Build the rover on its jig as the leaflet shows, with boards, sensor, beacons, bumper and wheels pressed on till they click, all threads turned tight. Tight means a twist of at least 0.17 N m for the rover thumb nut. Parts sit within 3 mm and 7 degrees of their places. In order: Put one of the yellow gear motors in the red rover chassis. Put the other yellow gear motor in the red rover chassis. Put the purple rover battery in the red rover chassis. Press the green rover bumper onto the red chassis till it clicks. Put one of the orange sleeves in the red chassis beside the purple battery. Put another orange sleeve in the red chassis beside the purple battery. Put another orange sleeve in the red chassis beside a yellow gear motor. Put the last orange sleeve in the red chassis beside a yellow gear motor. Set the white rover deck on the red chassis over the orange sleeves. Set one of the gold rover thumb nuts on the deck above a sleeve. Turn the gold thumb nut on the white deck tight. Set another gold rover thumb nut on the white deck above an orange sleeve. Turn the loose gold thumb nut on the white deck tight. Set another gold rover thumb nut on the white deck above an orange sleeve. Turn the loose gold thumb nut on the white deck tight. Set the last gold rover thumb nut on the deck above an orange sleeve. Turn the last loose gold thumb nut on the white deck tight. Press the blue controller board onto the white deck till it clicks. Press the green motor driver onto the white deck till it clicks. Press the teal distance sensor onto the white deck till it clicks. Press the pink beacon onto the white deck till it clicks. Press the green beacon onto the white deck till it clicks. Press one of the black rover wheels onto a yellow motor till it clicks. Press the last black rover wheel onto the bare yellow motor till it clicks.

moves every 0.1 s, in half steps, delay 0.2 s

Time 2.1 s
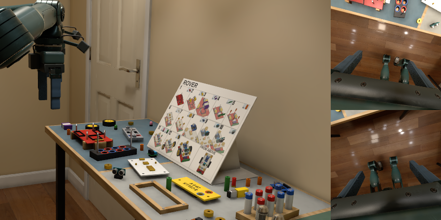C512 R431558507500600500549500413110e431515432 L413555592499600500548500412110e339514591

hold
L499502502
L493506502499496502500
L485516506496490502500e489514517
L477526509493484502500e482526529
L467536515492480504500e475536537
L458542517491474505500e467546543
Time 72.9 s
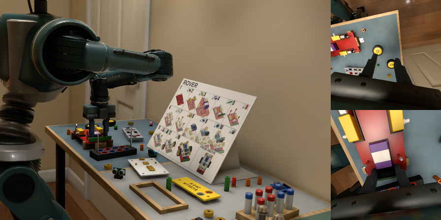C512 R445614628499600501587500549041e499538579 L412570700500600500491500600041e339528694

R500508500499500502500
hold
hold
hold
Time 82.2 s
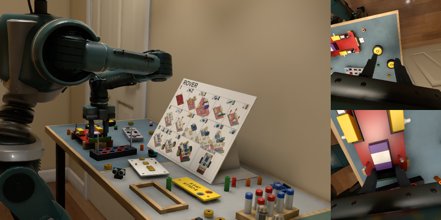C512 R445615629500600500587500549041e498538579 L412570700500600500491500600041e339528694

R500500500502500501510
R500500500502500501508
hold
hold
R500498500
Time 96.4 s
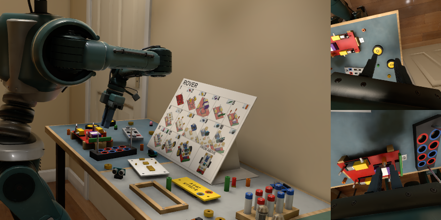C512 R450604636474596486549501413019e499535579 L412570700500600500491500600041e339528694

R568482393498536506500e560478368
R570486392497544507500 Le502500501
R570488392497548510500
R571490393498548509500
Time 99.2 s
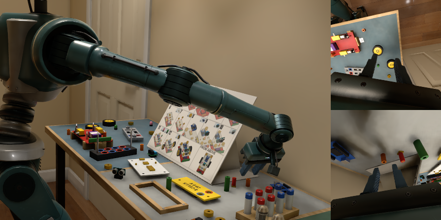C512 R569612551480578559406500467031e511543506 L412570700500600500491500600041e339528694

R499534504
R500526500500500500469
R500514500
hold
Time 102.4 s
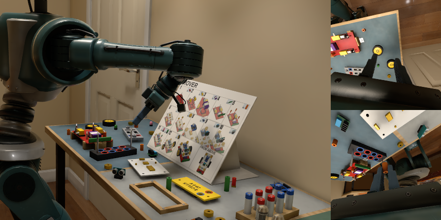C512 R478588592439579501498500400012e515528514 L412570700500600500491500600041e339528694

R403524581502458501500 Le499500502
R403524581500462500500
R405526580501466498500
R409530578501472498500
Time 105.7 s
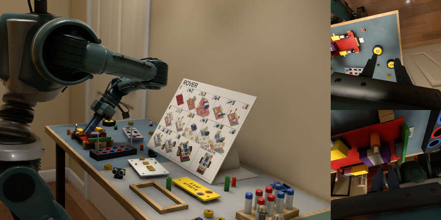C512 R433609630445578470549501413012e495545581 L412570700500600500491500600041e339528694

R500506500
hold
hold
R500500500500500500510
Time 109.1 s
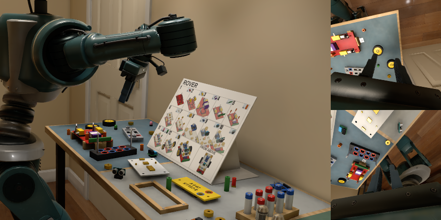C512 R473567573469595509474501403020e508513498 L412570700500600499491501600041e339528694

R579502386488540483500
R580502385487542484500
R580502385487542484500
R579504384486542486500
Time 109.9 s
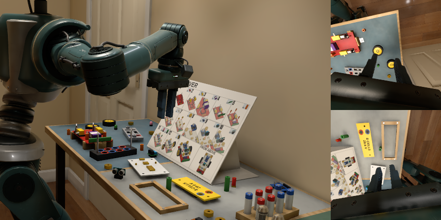C512 R506567525497600505424501435020e472530460 L412570700500600500491500600041e339528694

R517518475e493504499
hold
R501502498
hold
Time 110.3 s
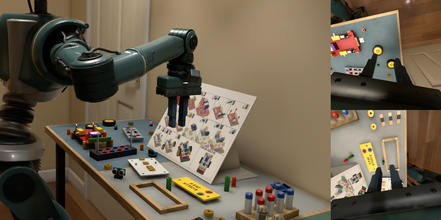C512 R512570516500600501417500444020e467533458 L412570700500600500491500600041e339528694

L503502497500504500490
L521508481500518500500
L541516461500538500500
L563526441500558500500
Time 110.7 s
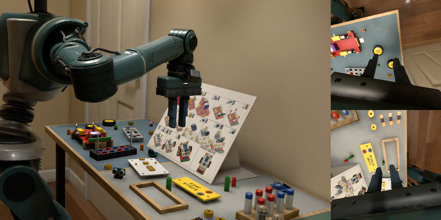C512 R512571516500600500417500444020e467533458 L413571699500600500494500600032e339527694

L576532425500574500500
L584536419500580500500
L585536417500582500500
L585536417498582499500
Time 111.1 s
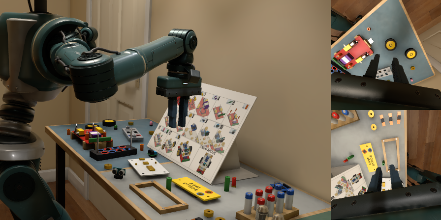C512 R512571516500600500417500444020e467533458 L427576686499600500539500592031e352527701

L585536417498580499500
L584536419500580500500
L584534419500582500500
L584534419498582499500
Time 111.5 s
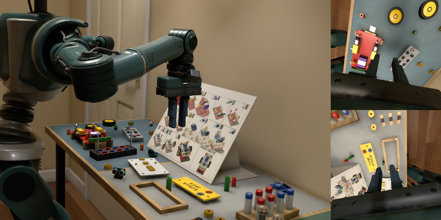C512 R512571516500600500417500444020e467533458 L445584668499600500585501553031e379529709

L585536417498580499500e628516469
L585536417498580499500
L585534417500582497500
L583536420500582497500
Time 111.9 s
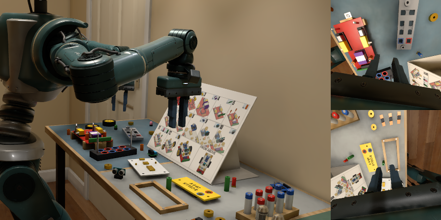C512 R512571516500600500417500444020e467534458 L464592650498600500600502495031e408534705

L580540423500578500500
R500500500 L566554438500564500500
L549568455500546497500
L526568477500526497500
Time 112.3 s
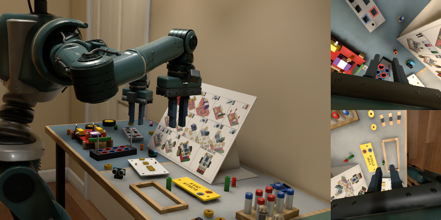C512 R512571516500600500417500444020e467534458 L482602632498600501577502436031e435539689

L511554493
L503530500
hold
hold
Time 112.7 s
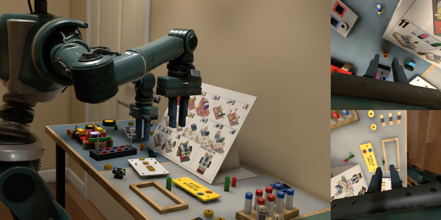C512 R512571516500600500417500444020e467534458 L486614629499600501569501427031e439544684

hold
hold
L499516502
L499532502
L499536502
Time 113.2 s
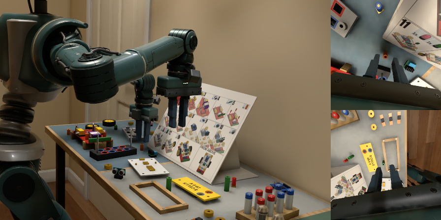C512 R512571516500600500417500444020e467534458 L486615629500600501569501428031e438546684

L500526500500500500469
L500514500
hold
hold
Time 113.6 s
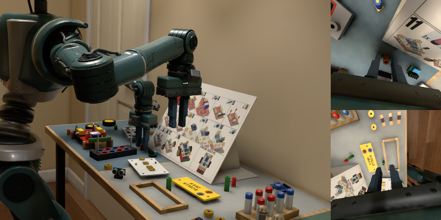C512 R512571516500600500417500444020e467534458 L486621629499600501569501428022e438548683

hold
hold
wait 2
L500472500
L500438500
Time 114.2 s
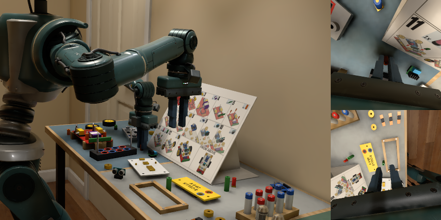C512 R512571516500600500417500444020e467534458 L486621629499600501569501428012e438549683

L499408502
L492396507500496500500
L471412526499474502500
L448440548499448502500
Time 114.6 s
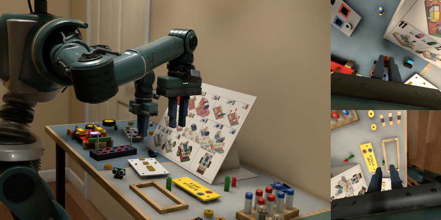C512 R512571516500600500417500444020e467534458 L486606629500600501570501428012e438543685

L430472567499428502500
L420492577500420500500
L415502580500416500500
L413500582500416500500e382490551
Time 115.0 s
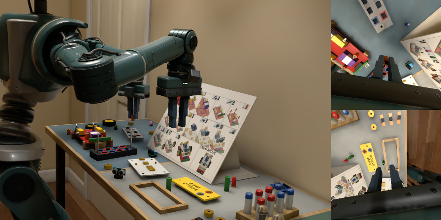C512 R512571516500600500417500444020e467534458 L474595640500600500593500462012e427536695

L417500577499418502500
L425500571499426502500
L441502558500440503500
L459502541502458501500
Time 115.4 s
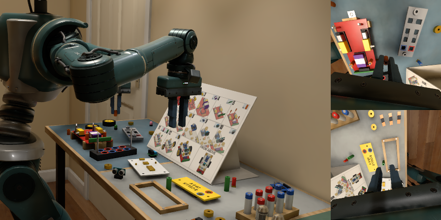C512 R512570516500600500417500444020e467534458 L456595657500600499597500522012e402535706

L478500521502478501500
hold
L500500500
L502500501500500500500
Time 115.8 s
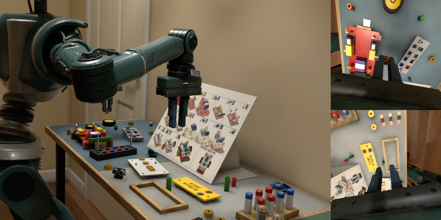C512 R512571516500600500417500444020e467534458 L448595665500600500588500547012e387534708

L500500500 B499499500
B491496500
B478490500
B464484500
B457480500
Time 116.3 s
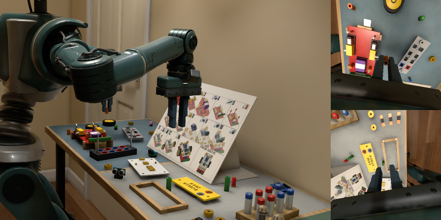C512 R512571515500600500417500444020e466534457 L447595664500600500588500547012e387534707

B458480499
B466484499
B480491500
hold
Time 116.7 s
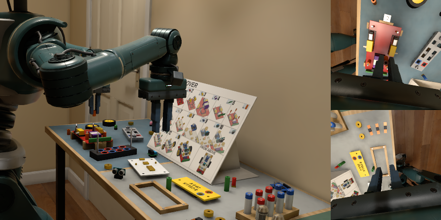C512 R500570500500600500417500444020e455534442 L436595648500600500588500547012e376534693

hold
hold
L500500500
hold
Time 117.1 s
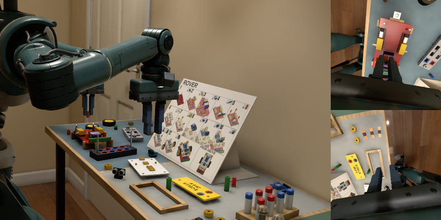C512 R497571495500600500417500444020e451534438 L433595644500600500588500547012e372534688

hold
hold
L479500519
L455500540
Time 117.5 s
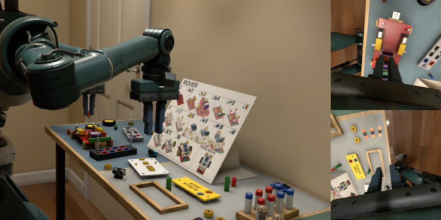C512 R497571496500600500417500444020e452534438 L433595645500600500588500547012e373534688

L439508556500498500500
L435518558
L453532542
L478540521
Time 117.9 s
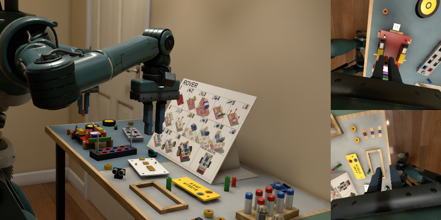C512 R497570496500600500417500444020e452534438 L425596652500600500588500547012e360533688

L495528506
L499510502
hold
L500500500
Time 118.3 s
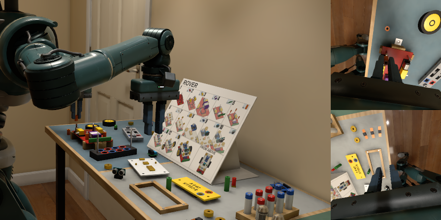C512 R497571496500600500417500444020e452534438 L419603658499600500588501548012e351533686

hold
hold
hold
L503500500
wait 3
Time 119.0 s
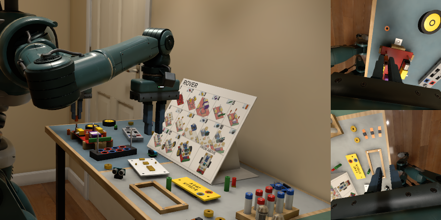C512 R497571496500600500417500444020e452534438 L419603658500600500588500548012e351533686

L499506502
L499512504
L500512503
L500510500
L500510500
